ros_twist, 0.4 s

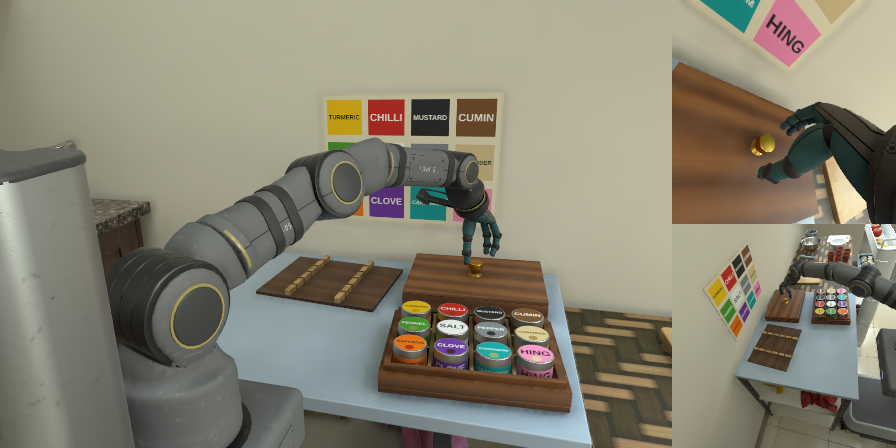R 663 -288 89, -1 1 -100, 86 -51 -1, 60, tips 13 3 105, 18 75 106, 3 75 105. Base. Camera -365 -323 478, 91 29 -30, 30 -95 -3

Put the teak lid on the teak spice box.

twist: {linear: {x: 0.002, y: 0.002, z: -0.001}, angular: {x: 0.00, y: 0.00, z: 0.00}}
gripper: {position: 0.060}
thumb: {thumb_x: 0.000, thumb_y: 0.000, thumb_z: 0.000}
index: {index_x: 0.000, index_y: 0.000, index_z: 0.000}
middle: {middle_x: 0.000, middle_y: 0.000, middle_z: 0.000}
cmd_vel: {linear: {x: 0.000, y: 0.000}, angular: {z: 0.000}}
